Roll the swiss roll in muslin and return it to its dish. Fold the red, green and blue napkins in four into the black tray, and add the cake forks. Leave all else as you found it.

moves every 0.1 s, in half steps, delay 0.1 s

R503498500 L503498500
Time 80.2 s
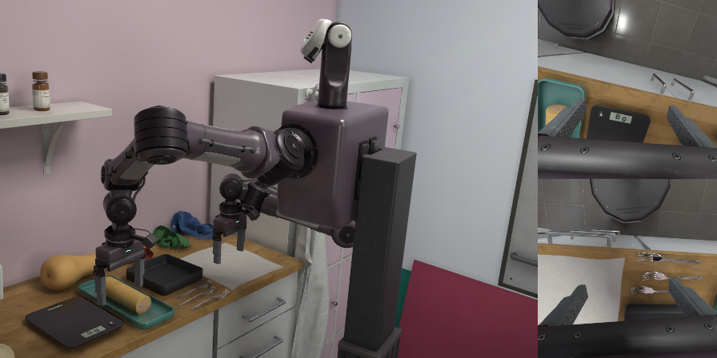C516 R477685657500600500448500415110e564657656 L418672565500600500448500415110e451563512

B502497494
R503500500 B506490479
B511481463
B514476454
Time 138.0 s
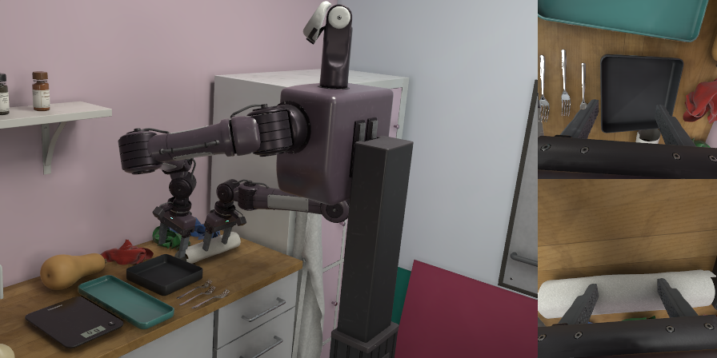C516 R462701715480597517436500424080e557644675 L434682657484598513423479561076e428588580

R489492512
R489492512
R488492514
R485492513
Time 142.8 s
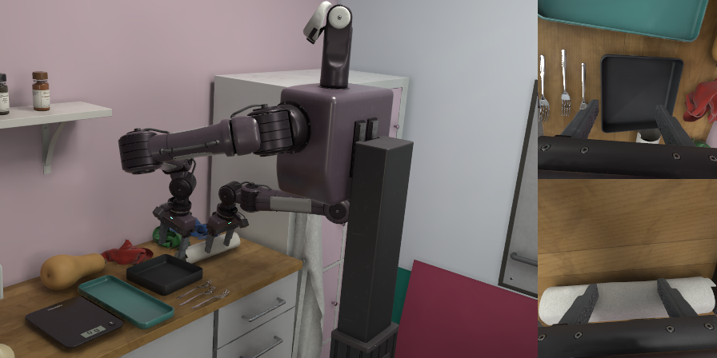C516 R464702713480597517436500424080e560645674 L434682657484598513423479561076e428588580

R495496506
R495494506
R495492506
R494492509
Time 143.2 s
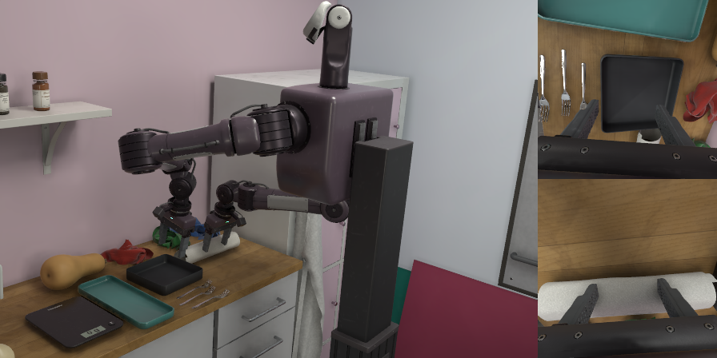C516 R462702715480597517436500424080e558645674 L434682657484598513423479561076e428588580

R492492510
R491494511
R488494511
R488494511
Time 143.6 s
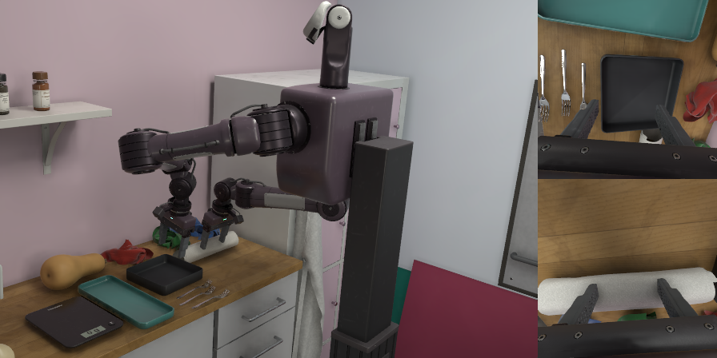C516 R459701717480597517436500424080e555644676 L434682657484598513423479561076e428588580

R489494512
R486494515
R483496514
R486496515
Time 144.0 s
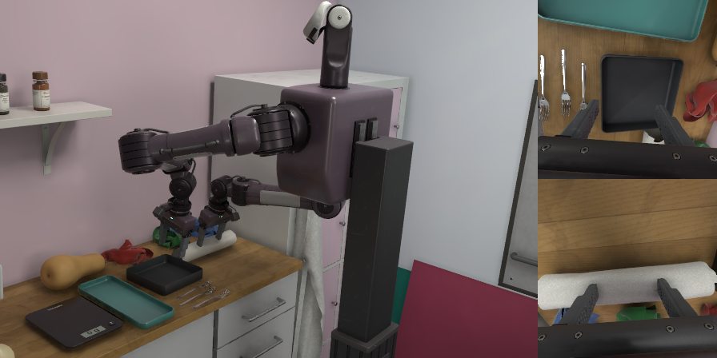C516 R456699720480597517436500424080e551642677 L434682657484598513423479561076e428588580

R486496515
R484496516
R484498516
R486498515
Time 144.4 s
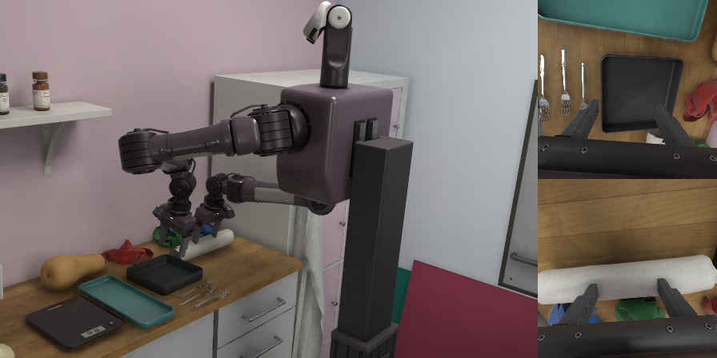C516 R452699723480597517436500423080e547640679 L434682657484598513423479561076e428588580

R488498514
R488500514
R488500514
R489500512
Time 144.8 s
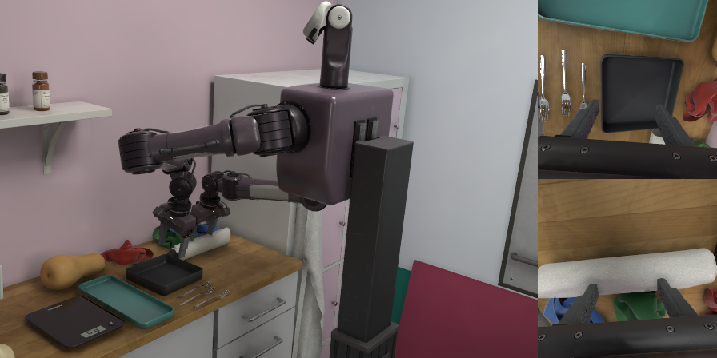C516 R448698727480597517436500424080e541638681 L434682657484598513423479561076e428588580

R490502510
R491504509
R494504509
R496504508
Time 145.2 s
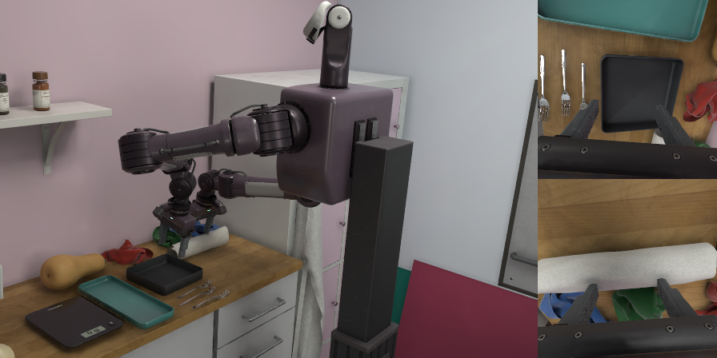C516 R445698729480596517436500424080e538635683 L434682657484598513423479561076e428588580

R496506505
R500506503
hold
hold
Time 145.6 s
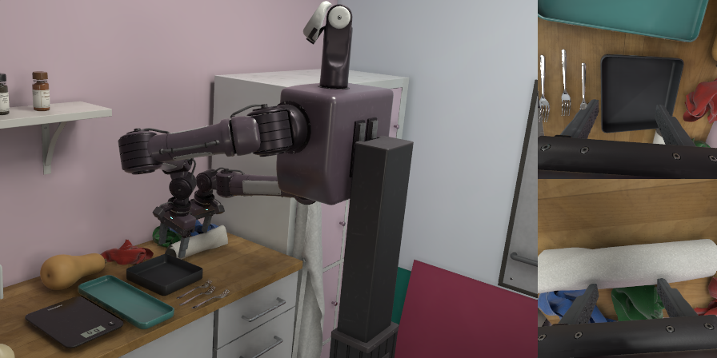C516 R443698731480596517436500424080e537634683 L434682657484598513423479561076e428588580

hold
R506504498
hold
R506500498
R506498498
R504494499
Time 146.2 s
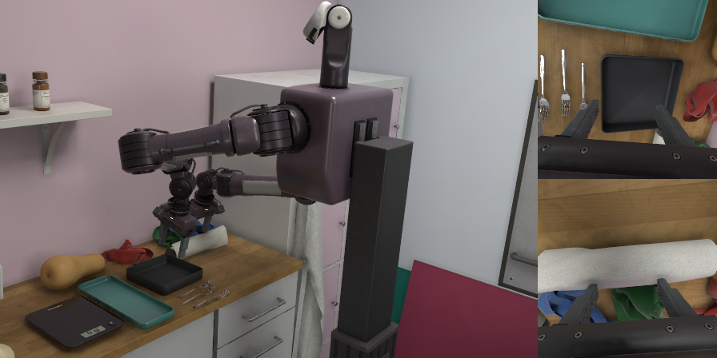C516 R443698730480597517436500423080e537635683 L434682657484598513423479561076e428588580

R504490499
R508482501501500502500
R513476501502500503500
R518470502503500505500
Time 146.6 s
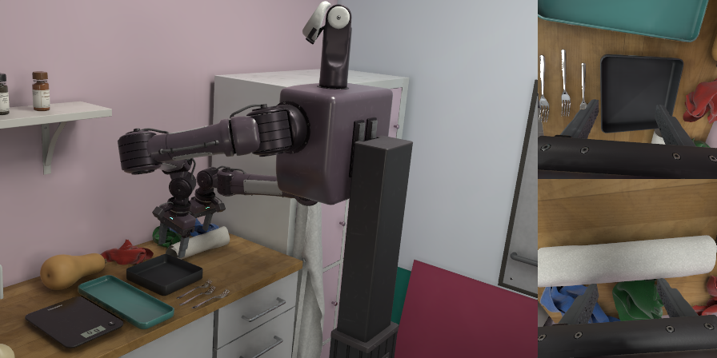C516 R444695731479596517436500424080e538635683 L434682657484598513423479561076e428588580

R524466503505500507500
R528464505506500508500
R530464508506500508500
R532468511506500505500
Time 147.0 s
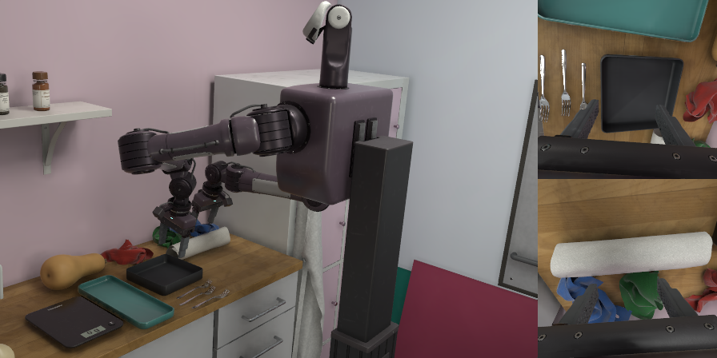C516 R449688731474594521436500423080e545639682 L434682657484598513423479561076e428588580

R539470514505500504500
R547470518505500507500
R555468523505500507500
R562470525505500507500
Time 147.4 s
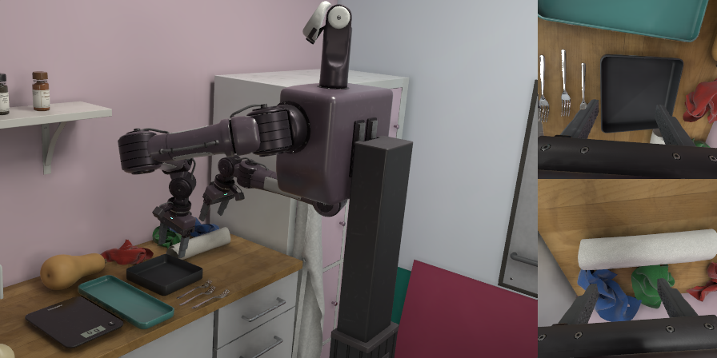C516 R458681735470592525436500423080e553642681 L434682657484598513423479561076e428588580

R564470528506500505500
R562472530505500504500
R558474527503500505500
R552478522503500505500
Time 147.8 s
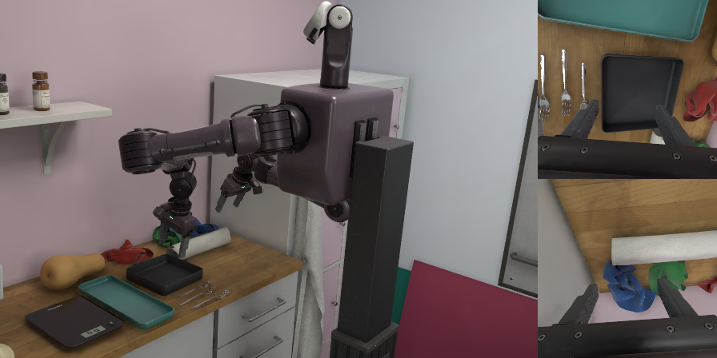C516 R471675741466590528436500423080e562645676 L434682657484598513423479561076e428588580

R545482519
R533486516502502503500
R521492509
R512496504
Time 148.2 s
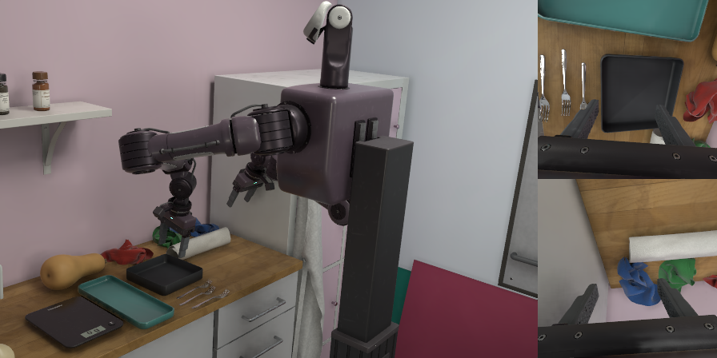C516 R479671745464588530435499424080e565646671 L434682657484598513423479561076e428588580

hold
hold
R505500497 L505498507
R509498491 L508498514501500502500
